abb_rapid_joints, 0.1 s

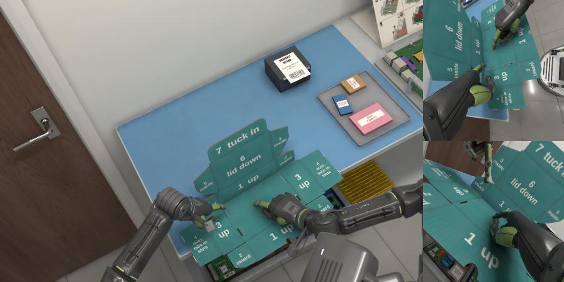R joints 68 29 -92 124 13 -66 74, 430 46 836, 30 21 -93, 77 52 37, 0, tips 33 78 94, 28 110 121, 5 40 64, -10 37 59, -22 38 55. L joints 88 67 -77 115 94 -83 1, 399 265 929, -22 24 -95, -64 70 33, 0, tips 31 -83 89, 27 -144 97, 5 -40 64, -10 -38 59, -21 -38 54. Torso joints 334. Base. Camera -195 181 2231, 56 -1 -83, -20 -97 -13
T_ROB_R: MoveAbsJ [68.1,28.9,-91.7,123.6,12.5,-65.8,73.7], vmax, fine, tool0;
T_ROB_R: g_MoveTo 0.0;
T_ROB_R: Set_thumb [32.7,78.1,94.1];
T_ROB_R: Set_index [28.4,109.7,121.3];
T_ROB_R: Set_middle [5.2,40.5,64.1];
T_ROB_R: Set_ring [-9.8,37.5,58.8];
T_ROB_R: Set_little [-21.9,37.9,54.8];
T_ROB_L: MoveAbsJ [87.9,67.0,-76.6,115.3,94.0,-82.8,0.9], vmax, fine, tool0;
T_ROB_L: g_MoveTo 0.0;
T_ROB_L: Set_thumb [31.1,-82.6,88.7];
T_ROB_L: Set_index [26.9,-143.7,96.6];
T_ROB_L: Set_middle [5.0,-40.4,64.1];
T_ROB_L: Set_ring [-10.2,-37.8,58.6];
T_ROB_L: Set_little [-21.5,-38.2,54.3];
Set_torso [334.2];
Set_base [0.0,0.0,0.0];

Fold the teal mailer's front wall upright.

T_ROB_R: MoveAbsJ [68.8,27.7,-92.9,121.6,17.0,-66.2,71.8], vmax, fine, tool0;
T_ROB_R: Set_thumb [32.8,78.0,94.1];
T_ROB_R: Set_index [27.9,82.5,127.2];
T_ROB_R: Set_middle [5.2,39.7,64.3];
T_ROB_R: Set_ring [-9.9,37.5,58.6];
T_ROB_R: Set_little [-21.8,37.7,55.4];
T_ROB_L: MoveAbsJ [87.3,60.9,-77.8,115.2,90.6,-80.5,7.9], vmax, fine, tool0;
T_ROB_L: Set_index [27.0,-143.5,96.7];
T_ROB_L: Set_middle [5.0,-40.5,64.1];
T_ROB_L: Set_ring [-10.3,-37.7,58.7];
T_ROB_L: Set_little [-21.2,-38.2,54.2];
Set_torso [333.2];
